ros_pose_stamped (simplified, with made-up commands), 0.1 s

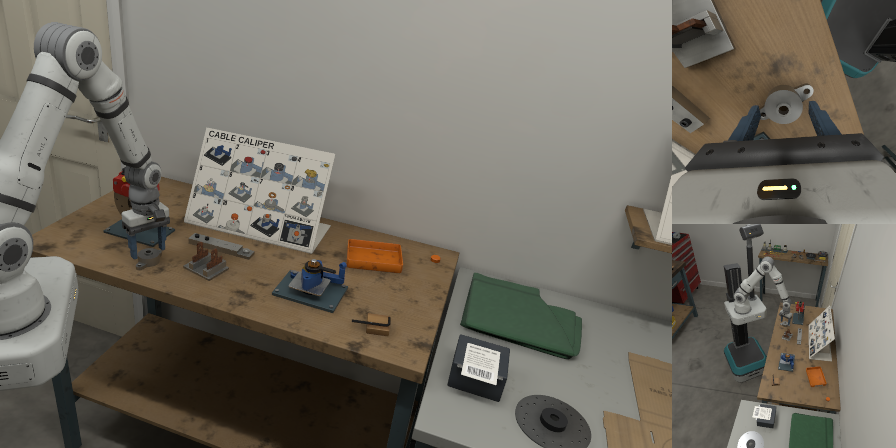R 328 323 38, 0 0 -100, -88 -47 0, 70. Base. Camera 379 -1023 852, 29 83 -47, 95 -28 10
pose: {position: {x: 0.3284, y: 0.3227, z: 0.0379}, orientation: {x: 0.859, y: -0.512, z: -0.002, w: 0.001}}
gripper: {position: 0.0699}
base: {forward: 0.0000, left: 0.0000, turn_left: 0.000}

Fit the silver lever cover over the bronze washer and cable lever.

pose: {position: {x: 0.3288, y: 0.3229, z: 0.0296}, orientation: {x: 0.859, y: -0.512, z: -0.002, w: 0.000}}
